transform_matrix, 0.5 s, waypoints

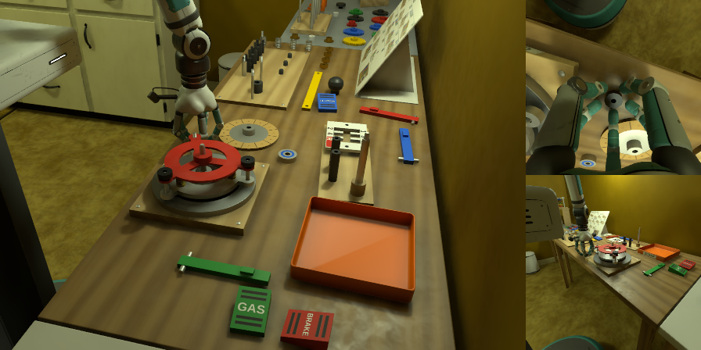R 369 327 20, 0 0 -100, 55 83 0, 40, tips 0 -28 147, 27 -9 146, 16 23 146, -16 23 147, -27 -9 146. Camera 787 -616 613, -21 80 -56, 96 27 2
matrix: -0.834 0.552 -0.001 0.369 0.552 0.834 -0.002 0.327 0.000 -0.002 -1.000 0.020; gripper: 0.040; thumb: 0.000 -0.028 0.147; index: 0.027 -0.009 0.146; middle: 0.016 0.023 0.146; ring: -0.016 0.023 0.147; little: -0.027 -0.009 0.146

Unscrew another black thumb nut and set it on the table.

matrix: -0.611 0.791 -0.003 0.371 0.791 0.611 0.000 0.315 0.002 -0.002 -1.000 0.145; middle: 0.016 0.022 0.146; little: -0.028 -0.009 0.146
